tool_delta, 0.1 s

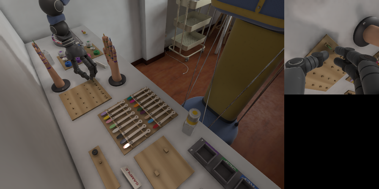R -321 531 617, 30 92 -25, 93 -34 -13, 12, tips 0 -18 177, 15 16 178, -15 16 178. Base. Camera 1365, -4 75 66, 100 5 0

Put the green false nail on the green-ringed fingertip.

R502497509501500500495t500504500i500496500m500496500 B500500500
